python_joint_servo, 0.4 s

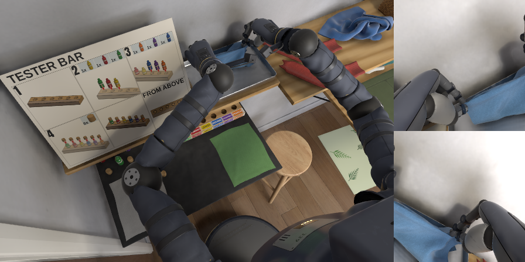R joints 57 39 -34 101 34 -73 40, 677 -225 448, 39 14 -91, 92 -4 39, 0, tips 12 49 121, 24 47 124, 6 61 124, -10 43 56, -22 42 51. L joints 81 10 -70 84 27 -74 70, 683 -62 448, 39 -17 -91, -92 3 -40, 0, tips 16 -38 124, 17 -53 125, 7 -45 63, -10 -43 56, -22 -42 51. Torso joints 820. Base. Camera 200 219 1085, 38 -20 -90, -47 -88 0
right.servo_j([0.990, 0.677, -0.590, 1.764, 0.602, -1.267, 0.692])
right.gripper.move(0.000)
right.move_thumb(0.012, 0.049, 0.121)
right.move_index(0.024, 0.047, 0.124)
right.move_middle(0.006, 0.061, 0.124)
right.move_ring(-0.010, 0.043, 0.056)
right.move_little(-0.022, 0.042, 0.051)
left.servo_j([1.414, 0.176, -1.228, 1.464, 0.463, -1.290, 1.214])
left.gripper.move(0.000)
left.move_thumb(0.016, -0.038, 0.124)
left.move_index(0.017, -0.053, 0.125)
left.move_middle(0.007, -0.045, 0.063)
left.move_ring(-0.010, -0.043, 0.056)
left.move_little(-0.022, -0.042, 0.051)
torso.move(0.820)
base.move(0.000, 0.000, 0.000)

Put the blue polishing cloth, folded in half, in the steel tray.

right.servo_j([0.934, 0.708, -0.582, 1.831, 0.590, -1.272, 0.721])
right.move_thumb(0.020, 0.077, 0.104)
right.move_index(0.018, 0.031, 0.116)
right.move_middle(0.005, 0.046, 0.116)
right.move_little(-0.021, 0.041, 0.052)
left.servo_j([1.382, 0.193, -1.238, 1.529, 0.444, -1.325, 1.243])
left.move_thumb(0.020, -0.074, 0.105)
left.move_index(0.024, -0.017, 0.103)
